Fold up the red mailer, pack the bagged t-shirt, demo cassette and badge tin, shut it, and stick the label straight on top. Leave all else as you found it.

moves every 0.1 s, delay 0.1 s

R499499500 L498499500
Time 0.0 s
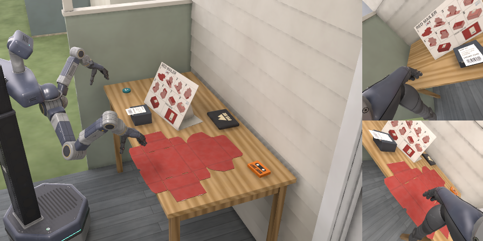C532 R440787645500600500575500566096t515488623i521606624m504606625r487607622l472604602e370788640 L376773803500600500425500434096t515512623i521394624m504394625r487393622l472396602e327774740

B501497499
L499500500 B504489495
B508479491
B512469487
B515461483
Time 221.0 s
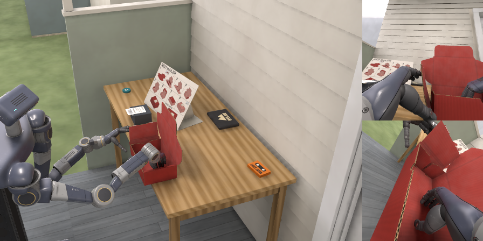C532 R471826647521598503497497600044t514517625i521577625m504577625r488577622l472579609e416792562 L432808689592533477460574447096t515512623i521394624m504393625r488393622l472396602e326842637

L505496496516510500500
Rt501501501 L505496496516510500500i501502500
L506496496516510501500i500502500
L506497495515511500500i500503501e499497536
L507499496514513499500i500505502e500495538
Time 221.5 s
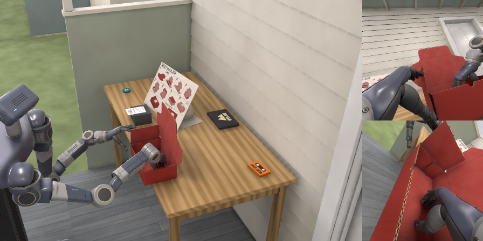C532 R471826647521598503497497600045t515517624i521577625m504577625r488577622l472579609e416792562 L434806687587541472453585478096t515512623i521397624m504393625r488393622l472396602e327842654

L508502497511515499500i500506502e503493539
L509503496508517498500i500505501
Rt502501500 L510504497508517498500
L510504497508517498500
L511504496508517498500i501504501
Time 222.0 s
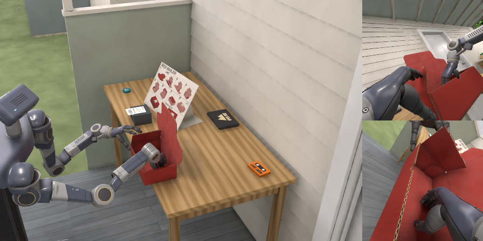C532 R471826647521598503497497600045t515517625i521577625m504577625r488577622l472579609e416792562 L438807684578546457455588513096t515512623i520401626m504393625r488393622l472396602e330838676

L510503496507515498500i501505502
L506502498504509499500i501505501
Li501502500
L501501498
hold
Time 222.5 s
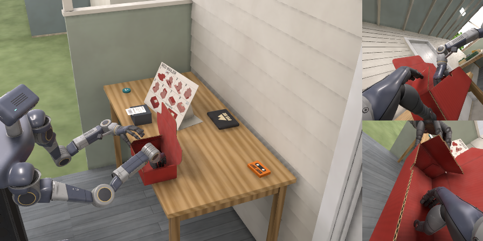C532 R471826647521598503497497600045t515516624i521577625m504577625r488577622l472579609e416792562 L441808683569548445462588530096t515513623i521405627m504393625r488393622l472396602e336832687

L501501499502500501500t500495502i500506501m500506501r500505500l500503502
Rt502502501 L504502498507502501500i500503500
L507502498511504502500i500502499m500506500r500505500l500504502
L508503498513504503500t500495500m500504500r500505500l500504502e507486519
L508504497513504503500t500496500i500503500m500505500r500505500e506485518
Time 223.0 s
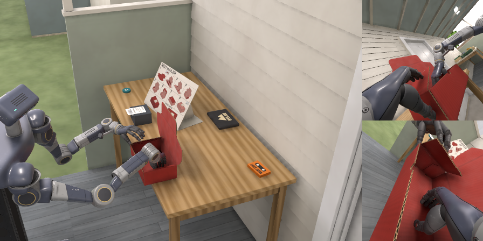C532 R471826647521598503497497600045t515517624i521577625m504577625r488577622l472579609e416792562 L442808683567552448462585536091t515508624i521406626m504399626r488398622l472398604e338830690

L508503498513504502500t500496500i500506500m500505500r500505500l500501500e508486516
L508503498513505502500t500495500m500505500r500505500l500501500
L508503498513505503500t500495500i500505500m500505500r500505500l500499500
L508504498514504503500t500496500i500506500m500505500r500505500l500506503
L507505498515502505500t500496500i500501500m500505500r500505500l501515504
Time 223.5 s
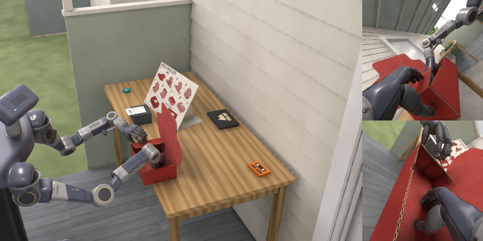C532 R471826647521598503497497600045t515517625i521577625m504577625r488577622l472579609e416792562 L446810682560568457464570561077t515500625i521409625m504407625r488407622l472402605e342822699

L506506499517501507500t500496500m500505500r500505500l500502501
L505506499518500507500t500496500m500505500r500505500l500502501
L505506499518500507500t500496500m500505500r500505500l500506500e505481515
L505506499517500507500t500496500m500505500r500505500l500508501e506480514
L504506500517500506500t500496500m500499500r500505500l500505500e508481511
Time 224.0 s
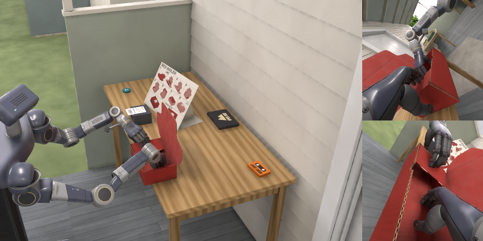C532 R471826647521598503497497600045t515517625i521577625m504577625r488577622l472579609e416792562 L448813682551583478460546579068t515495625i521410625m504414625r488414622l472409608e347812706

L504505500517500506500t500496500m500499500r500505500l500504500e508481510
L504505500516500506500t500496500r500505500l500505500
L504506500514500505500t500496500r500505500l500505500
L503506500512501505500t500496500r500505500l500505500
Rt501501500 L502505500507502505500t500496500r500505500l500505500
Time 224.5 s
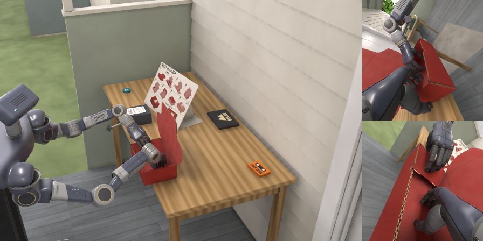C532 R471826647521598503497497600045t515517625i521577625m504577625r488577622l472579609e416792562 L450816684541591507456513589062t515488625i521410625m504413625r488422622l473421609e351803711

L501505501503502504500t500496500r499500500l500505500
L501506501502502503500t500496500r500499500l500505500
L502507501501502503500t500496500l500505500
L502507501501502504500t500496500l500505500
L501506501501502504500t500496500l500505500
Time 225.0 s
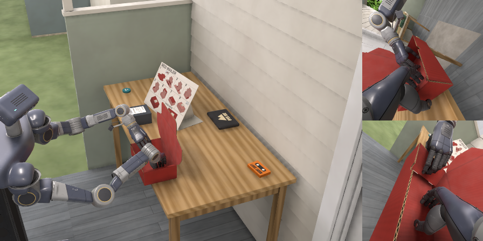C532 R471826647521598503497497600045t515517624i521577625m504577625r488577622l472579609e416792562 L451819684536593513460503591056t515483625i521410625m504414625r487423622l473429609e355799712

L501505500t500496500l500505500
L500505501500501502500t499496500l500505500
L500504502t499496500l500505500
L500503503t500496500l500500499
L499503503t500496500l500499500
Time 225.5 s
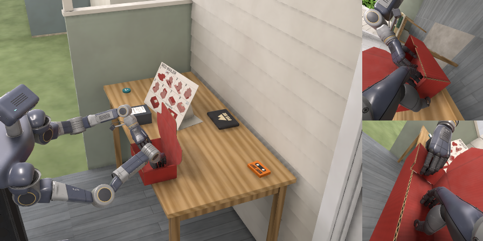C532 R471826647521598503497497600045t515517624i521577625m504577625r488577622l472579609e416792562 L451821685532594513462500592050t515477625i521410625m504414625r487423621l472435609e357798712

L499504504t500496500
L499504503t500496500
Rt502501501 L499503503t500496500
L499503503t500496500
L499504503t500497500
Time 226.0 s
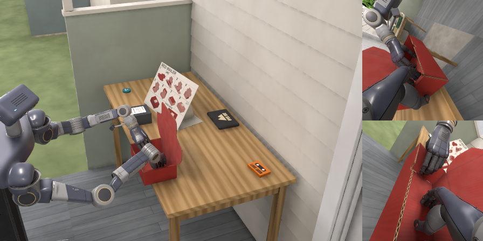C532 R471826647521598503497497600045t515517624i521577625m504577625r488577622l472579609e416792562 L450822686532594513462500593043t515471625i521410625m504414625r488423622l472433609e356799712

Lt500497500
Lt500497500
Lt500497500
Lt500499500
L501505501t501489496i500508501m500504500r500495500l501484500
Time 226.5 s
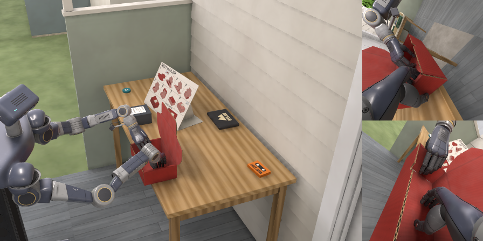C532 R471826647521598503497497600044t515517624i521577625m504577625r488577622l472579609e416792562 L450822687532594513462500593040t515467625i521410625m504414625r488423622l471432610e356799712

L501507501t503473488i500518500m500509499
L501507500t505461477i499525497m500513497
L501507497i499521497r500504500l501499500
L501508496t506466480i499522496m500511498r500506499l500501500
L502508495i500521496r500506499
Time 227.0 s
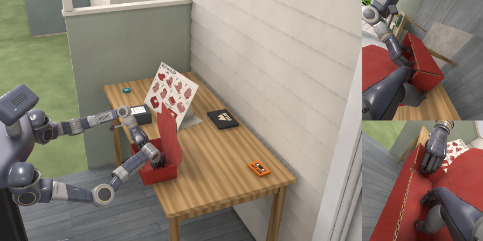C532 R471826647521598503497498600046t515516625i521577625m504577625r488577622l472579609e416792562 L449824688532594514461500592022t514457621i520420625m504420624r488419622l472417610e355800712

L502508495r500505499
Rt503503500 Lt507467480r500502500
Li500517497r500498501
Lr500497501
Li500515497
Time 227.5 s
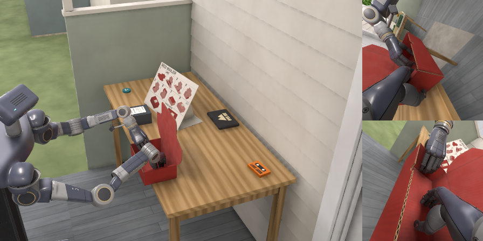C532 R471826647521598503497498600046t514516624i521577625m504577625r488577622l472579609e416792562 L449824689533594514461500592015t514455620i520425625m504425624r487423621l472418610e355800712

Lr500501500
Lr500503499
hold
L502506494r500498500
Rt504503500 L502504495
L501503496
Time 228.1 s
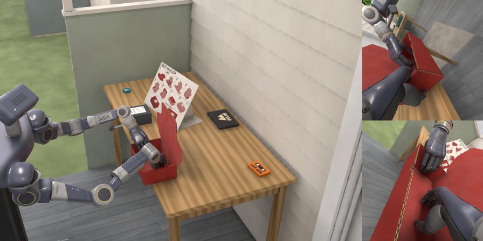C532 R471826647521598503497497600045t514517624i521577625m504577625r488577622l472579609e416793562 L449824689532594514461500592014t514455620i520426625m504425624r487424621l472418610e355800712

L501501497t506471482r500503500e500497502
Rt503503501i500499500 L501500497r500505499
Rt503503501 L500499497t506470482i500518496m501509498r500506499
Lr500506499
Lt505471483m500508499
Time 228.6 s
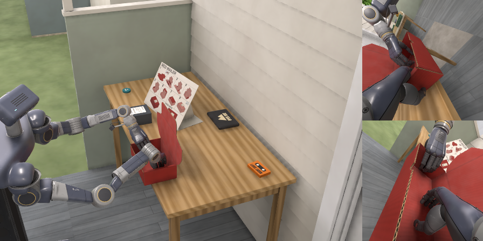C532 R471826647521598503497497600045t515517624i521577625m504577625r488577622l472579609e416793562 L449824690532594514461500592006t515450619i521429624m504428623r487426621l472418610e354799712

Li499516495r500504500
Lt505471482
Lt505471481m500508498r501505499
L502499495
L502500495m501508497
L502502495
Rt503504500 L502504496
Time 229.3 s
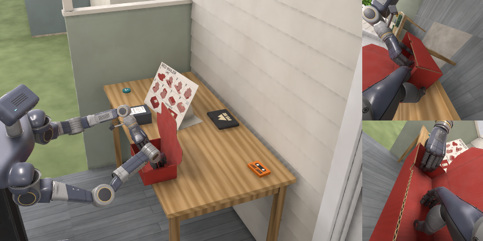C532 R471826647521598503497498600045t515516624i521576625m504577625r488577622l472579609e416792562 L449824690531594514462499592004t515448620i520430624m504429624r488428621l472418610e354799712

L501506496
L501508496
Rt503504501 L501510497
Ri500501500 L501511497
L502511497t507471480m500507498
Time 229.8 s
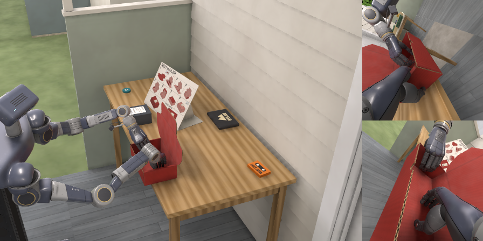C532 R471826647521598503497497600044t515517624i521576625m504577625r488577622l472579609e416792562 L449824690533594513462500592003t514448620i520430624m504429624r488428621l472418610e354800712

hold
hold
R501501502t504503500 L501509497
R500487507 L501507498
R498470517505501502500 L501506498
R496461524508503502500t498498499
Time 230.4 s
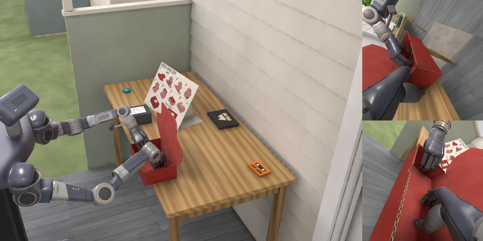C532 R471825647520598503497498600043t517519625i521577625m504577625r488577622l472579609e417791564 L449825690532594513462501592003t514447620i520430624m504428624r488428621l472418610e353800712

R493465530513505503500
R492471535519507505500t497497500
R493475536521508505500e495507508
R492478535519508505500e495505508
R491489530511505503500
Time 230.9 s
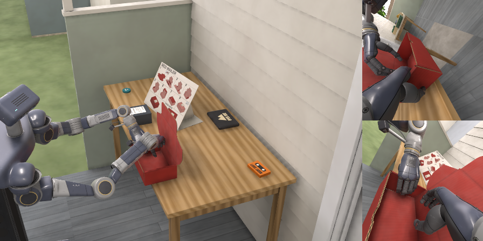C532 R468806667515595528508471595045t515517625i521577625m504577625r488577622l472579609e415788570 L449824690532594513462500593003t515447620i520429624m504428624r488427621l472418610e354800712

R491501526
R491505524501500500500
R491505522
R494504513
hold
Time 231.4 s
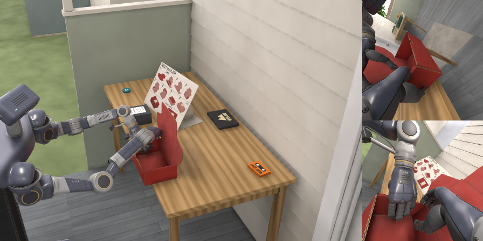C532 R463805682513592536513462592045t515517625i521577625m504577625r488577622l472579609e412787579 L449824690532594513462501593003t515447620i520429624m504428624r488427621l472418610e353800712

hold
hold
R500500499
R500502499
R500507499
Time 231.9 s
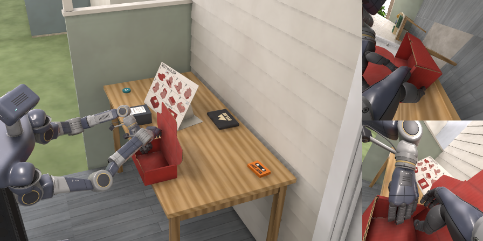C532 R463805683513592536513462591045t515517625i521577625m504577625r488577622l472579609e411787580 L449824690532594513462500593003t515447619i520429624m504428624r488427621l472418610e353800712

R500510499
R500509500
R500507500
R500506500i500499500
R500507499i500499500
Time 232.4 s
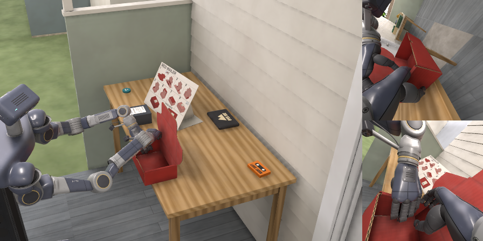C532 R463809684513592537513462591045t515517625i521578625m504577625r488577622l472579609e411788580 L449824690532594513462500592003t515447619i520429624m504428624r488427621l472418610e353800712

R500509500
R501511500
R501513500
R501513499i500497501
Rm500501501
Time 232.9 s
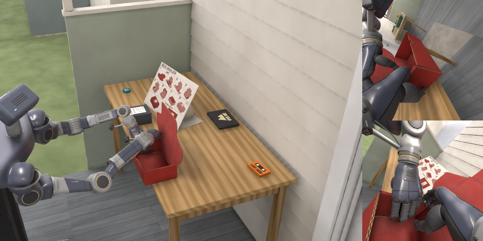C532 R463810684514591539513460591046t515517625i521579625m504576624r488577622l472579609e410789580 L449824690532594513462500592004t515447619i520429624m504428624r488427621l472418610e354800712

Ri500496501
hold
Ri500495500m500502501
R500510498
R500506497i500495500
R500502497i500494500
R500497496m500502501
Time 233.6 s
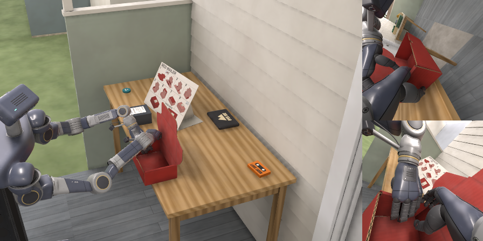C532 R463809684514591539513459590046t515517625i521579626m504576625r488577622l472579609e410789580 L449824690532594513462500592003t515447619i520429624m504428624r488427621l472418610e354800712

Ri500493499m500501500
R501502497m500499500
R501506497m500499499
R501509497
R502512498
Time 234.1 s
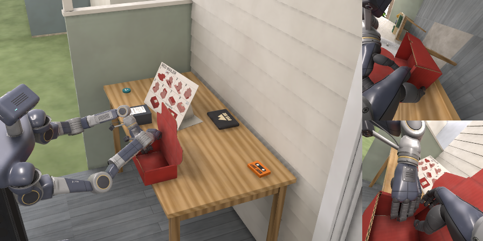C532 R463809683513592537513461591045t515517625i521577625m504577626r488577622l472579609e411789579 L449824690532594513462500592003t515447619i520429624m504428624r488427621l472418610e353800712

R502515498
R502516497
Ri499493500
hold
hold
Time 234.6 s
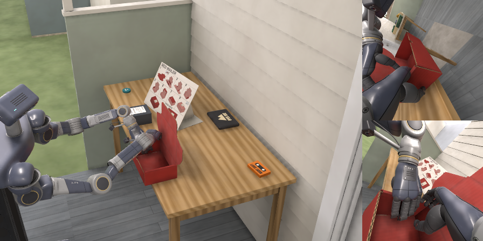C532 R463809683514591540512459590046t515517625i522579625m504577625r488577622l472579609e411790579 L449824690532594513462500592003t515447619i520429624m504428624r488427621l472418610e354800712

Ri499491499 Lt503485492i500509498m500504499r500503500
Ri499490499 L500505498t501500500i500501500m500501500r500501500
R502514499 Lt500502500i500499500m500499500r500499500l500498500
Ri499490500 Lt500503500i500497500m500497500r500497500l500497500
Ri499490500 L501502499t500503500i500496500m500496500r500496500l500496500
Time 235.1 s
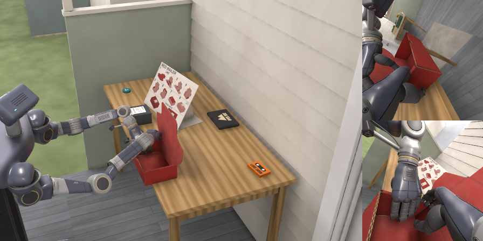C532 R463809683514591540512459590046t515517625i521579625m504577625r488577622l472579609e410790579 L449825690532594513462500592007t514450620i520428625m504427624r488427621l472418610e354800712

Ri499490500 Lt500513502i500494500m500494500r500494500l501497500
R502515498 L500501499t501524504i501495501m500496501r500498500l500497500
Ri499489499 L500501499t501522503i501498501m500499501r500501500l500500499
Lt501515502i501502501m500503501r500504500l500500499
R502515498 Lt500507501i500505500m500505500r500505500l500502500
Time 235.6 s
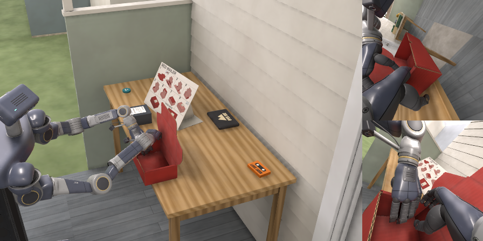C532 R463809683514591540512458590045t515517625i521578626m504577625r488577622l472579609e410790579 L449825690531594513462500592037t515473624i521421625m504421625r488423621l472414610e354800712

Li500506500m500506500l500506500
R502515498 Lt500502500m500504500l500508500
Ll500506500
Ll500506500
hold
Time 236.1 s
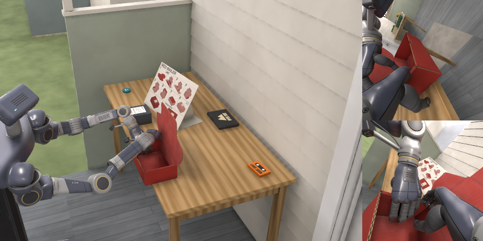C532 R463809684514591540512458590045t515517625i521577625m504577625r488577622l472579609e410790579 L449825690531594513462500592036t515478624i521428626m504427625r488427621l472421609e354800712

R502516498
R502517498i500490499
hold
R501517498 Lm501501500
R501515498
R501511498
R500508498 Lm500501500
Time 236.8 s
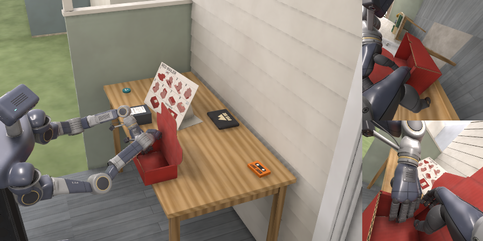C532 R463809684514591540513458590045t515517625i521576625m504577625r488577622l472579609e410790579 L449825690531594513462500592036t515478624i521428626m505428625r488427621l472425609e354800712

R500505498
R500502498
R499498497
R500492496i500492499
R500487495i500495499 Lm499501500
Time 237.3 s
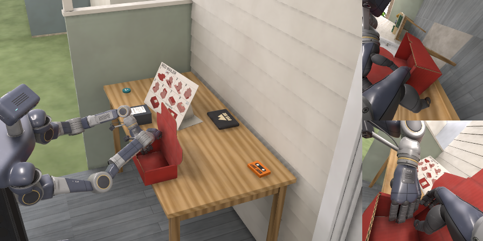C532 R463808683513592537513461591042t515517625i521571625m504577625r488577622l472579609e411789580 L449825690531594513462500592036t515478624i521428626m504428625r488427621l472425609e354800712

R499489497i500503500
R499495498i500507501
Ri500507501
R499499499i500505500
R499499498 L500501499t500504500i500496500m500496500r500496500l500496500
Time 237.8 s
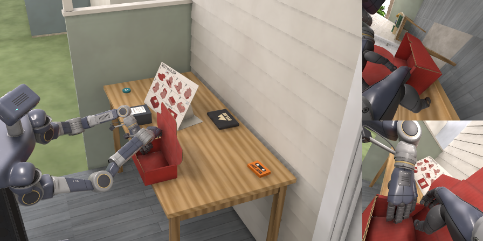C532 R464805683513592536513462592044t515517625i521575625m504577625r488577622l472579609e411787579 L449825690531594513462500592036t515478624i521428626m504428626r488427621l472425609e354800712

R500498494i500501500 L501500498t500505500i500495500m500495500l500495500
R501498488e505502490 L501499496i500496500m500495500
R502498485 L502498495500499500500m500498500
R502497485 L502497494
R502496483 L501494495502499500500
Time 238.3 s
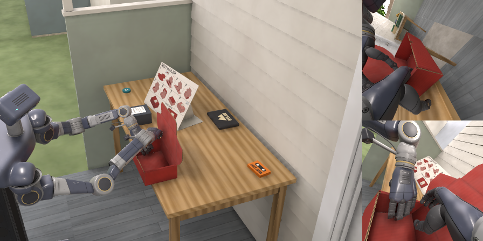C532 R464804678513592537513462591045t515517625i521577625m504577625r488577622l472579609e413788575 L450825689531594513461500592045t515483624i521423626m503422626r488423621l472421609e354799712

R502495480 L501489495503498500500
R503494477 L501484495504498501500
R504495474 L501480496506498503500
R504495475 L501475496508497504500
R503495477 L501470497509496504500e516469504
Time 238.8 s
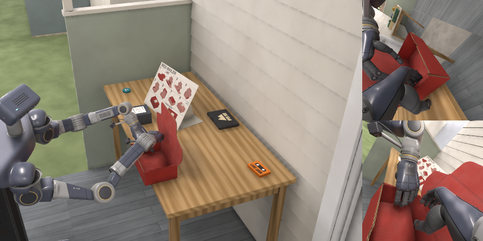C532 R467801666514592537513462591045t515517625i521577625m504577625r488577622l472579609e415792567 L450817687527594522458491590045t515483624i521423626m503422626r488423621l472421609e358794713

R502495478 L501466497510496504500e516465503
R502495481 L501467497509496503500e516468500
R500497488 L501479497506498502500
hold
hold
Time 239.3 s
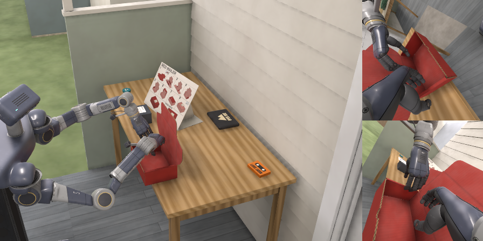C532 R468799657513592537513462591045t515517625i521577625m504577625r488577622l472579609e416794560 L451802687521591537454476585045t515483624i521423626m503422626r488423621l472421609e365779714

hold
hold
hold
R500500498 L498499498
R500500498 L498498497
hold
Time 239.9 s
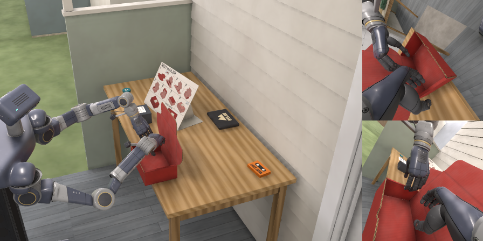C532 R468800657513592536513462592045t515517625i521577625m504577625r488577622l472579609e416794560 L451803687520591537454476585045t515483624i521423626m503422626r488423621l472421609e365779714

R499499498
hold
hold
R492500495499509502500t500506500i500495500m500495500r500495500l500495500 L498484491492492495500
R486501491497519504500 L498468482484485489500
R483500489497523505500t500506500i500495500m500495500r500495500l500495500e500507486 L497462478482483487500
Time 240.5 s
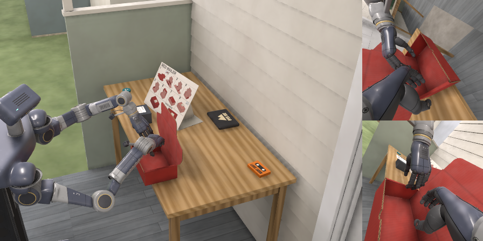C532 R467800657514593535519463591043t515518625i521576625m504576625r487576622l472578609e416796558 L451800685521592533449481584045t515483624i521423626m503422626r488423621l472421609e364779714

R483499490497523505500t500501499i500499500m501500500r500496500l500496500 L496463479482482487500
R485500491497522505500t501512497i500494499m500497499 L497464479482482487500e490508503
R485501491497522505500t500501500i500498500m500498500 L498464479482483487500e493505502
R485501490496523505500t501509498i500495499 L497464479482483487500
R485500490496523505500t500496501i500501500 L497464478482483487500
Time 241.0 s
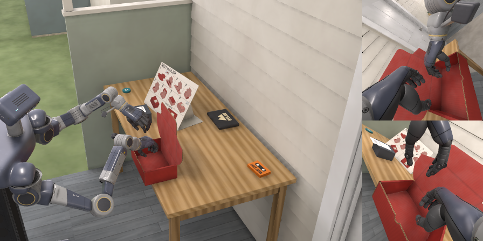C532 R459801651518596522559471576025t515529623i521568625m504570625r488570622l472572609e415798554 L450779673537592510425524561045t515483624i521423626m503422626r488423621l472421609e359783716

R485499490497523505500 L497465478482483487500
R485501490497523505500i500502501 L497465477482482487500
R485501490496522506500 L497465477482482487500
R486500491496521505500e500489517 L497467478483484488500
R491499494498513503500 L498480487489490492500
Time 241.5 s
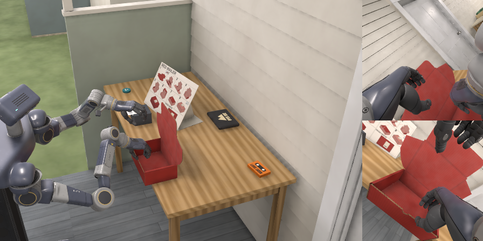C532 R450801645515599508590484541029t515525624i521569625m504570625r488570622l472572609e415797562 L449758660560580495422560516045t515483624i521423626m503422626r488423621l472421609e362784714

L499493495
hold
hold
hold
hold
R499508499
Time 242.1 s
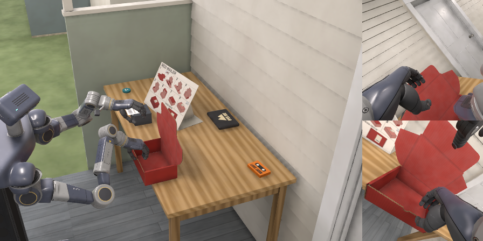C532 R449801644513599505593486534029t515525624i521569626m504570625r488570622l472572609e415795564 L449754658564576494424565507045t515483624i521423626m503422626r488423621l472421609e365784713

R499516500
R499519499
R499518499
R499518499500500500500
R499517499
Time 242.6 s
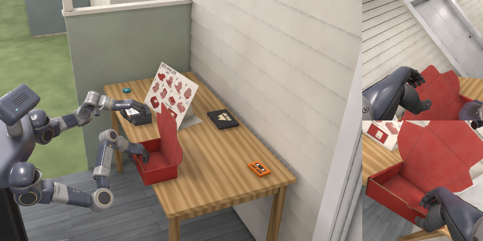C532 R449809644513599505593486534029t515525624i521569626m504570625r488570622l472572609e413799562 L449754658564576494424564507045t515483624i521423626m503422626r488423621l472421609e365784713

R499510500
R499502499
hold
hold
Rt500503500i500495500m500496500r500495500l500496500
Rt500504500l500495500
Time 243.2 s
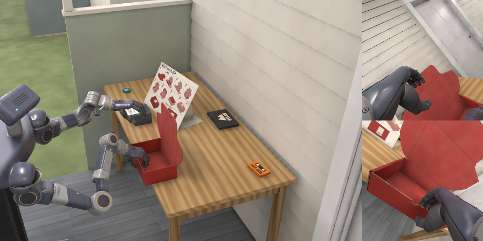C532 R448814644513599505593486534029t515525624i521569626m504570625r488570622l472572609e412802562 L449754658564576494424564507045t515483624i521423626m503422626r488423621l472421609e365784713

Rt500504500i500494500m500495500r500494500l500495500
Rt500504500i500494500m500495500r500494500l501494500
Ri500494500m500495500r500494500l501494500
Rt499503500i500494500m500495500r500494500l500495500
Rt499503500i500494500m500495500r500494500l500495500
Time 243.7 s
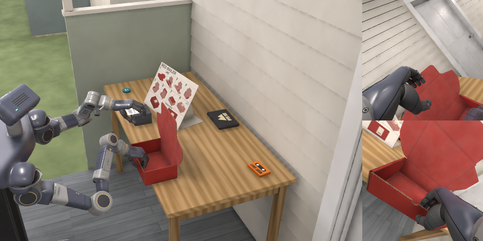C532 R448814644513599505593486534016t516530624i521560626m504562625r488561622l473563609e412802562 L449754658564576494424564507045t515483624i521423626m503422626r488423621l472421609e365784713

Rt500504500i500494499m500495500r500494500l500495500
Rt500504500i500494499m500495500r500494500l500495500
Rt500504500i500496500m500495500l500495500
Rt500504500m500495500l500496500
Rm500496500
